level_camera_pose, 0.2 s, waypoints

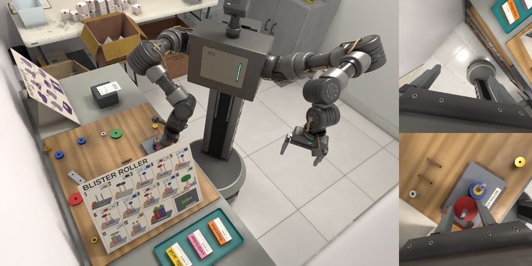R -97 1006 795, -34 94 6, 19 0 98, 51. L 422 775 595, 0 100 0, -93 0 37, 110. Base. Camera 1090, 6 75 66, 100 -8 0
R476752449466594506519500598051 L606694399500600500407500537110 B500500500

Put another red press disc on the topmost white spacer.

R476751449466594506519500598063 L605694399
